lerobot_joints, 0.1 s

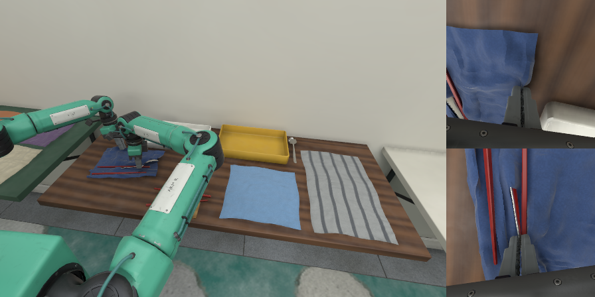R joints 98 17 -103 78 -78 79 -49, 658 -37 21, -2 4 -100, 95 31 -1, 4. L joints 93 13 -99 47 -67 84 -61, 764 81 26, -12 -23 -97, 99 -7 -10, 2. Torso joints 479. Base. Camera -41 -431 698, 78 4 -62, 8 -100 4
{"right_j1.pos": 98.0, "right_j2.pos": 17.4, "right_j3.pos": -103.4, "right_j4.pos": 78.4, "right_j5.pos": -77.9, "right_j6.pos": 79.2, "right_j7.pos": -49.1, "right_grip.pos": 4, "left_j1.pos": 92.9, "left_j2.pos": 12.6, "left_j3.pos": -99.2, "left_j4.pos": 46.8, "left_j5.pos": -67.1, "left_j6.pos": 83.7, "left_j7.pos": -61.2, "left_grip.pos": 2, "t1.pos": 478.8, "forward.pos": 0.0, "left.pos": 0.0, "turn_left.pos": 0.0}

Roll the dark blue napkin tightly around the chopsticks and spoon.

{"right_j1.pos": 97.9, "right_j2.pos": 17.3, "right_j3.pos": -103.4, "right_j4.pos": 78.2, "right_j5.pos": -77.9, "right_j6.pos": 79.3, "right_j7.pos": -49.1, "right_grip.pos": 2, "left_j1.pos": 92.9, "left_j2.pos": 12.6, "left_j3.pos": -99.2, "left_j4.pos": 46.8, "left_j5.pos": -67.1, "left_j6.pos": 83.7, "left_j7.pos": -61.3, "left_grip.pos": 3, "t1.pos": 478.8, "forward.pos": 0.0, "left.pos": 0.0, "turn_left.pos": 0.0}
